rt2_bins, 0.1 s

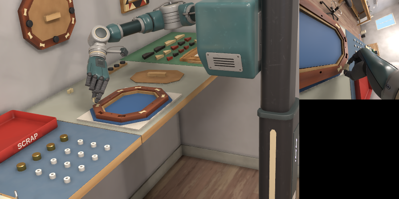R 499 131 61, 23 34 -91, -79 62 3, 11, tips 15 28 125, 16 62 126, 7 45 62, -10 42 56, -22 42 51. Base. Camera -379 1159 577, 50 -78 -38, -86 -50 -9

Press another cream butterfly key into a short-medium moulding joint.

0 117 137 127 128 129 144 255 128 128 128 128 128 128 128 128 128 128 128 128 128 128 128 128 128 128
